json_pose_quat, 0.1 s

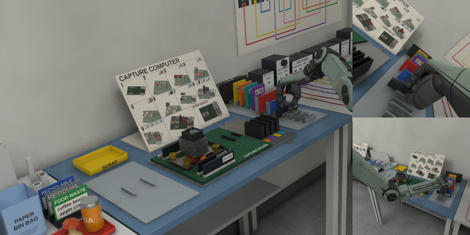R 678 -351 849, 20 0 -98, 98 0 20, 13, tips 19 40 148, 30 72 150, 8 72 150, -13 48 80. Base. Camera -389 1007 1493, 74 -56 -36, -63 -76 -11
{"arm": {"position": [0.678, -0.351, 0.849], "rotation": [0.070, 0.703, 0.705, 0.071], "gripper": 0.013, "thumb": [0.019, 0.040, 0.148], "index": [0.030, 0.072, 0.150], "middle": [0.008, 0.072, 0.150], "ring": [-0.013, 0.048, 0.080]}, "base": [0.000, 0.000, 0.000]}

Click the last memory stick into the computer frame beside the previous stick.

{"arm": {"gripper": 0.004, "thumb": [0.019, 0.044, 0.148], "index": [0.030, 0.066, 0.150], "middle": [0.008, 0.067, 0.150]}}
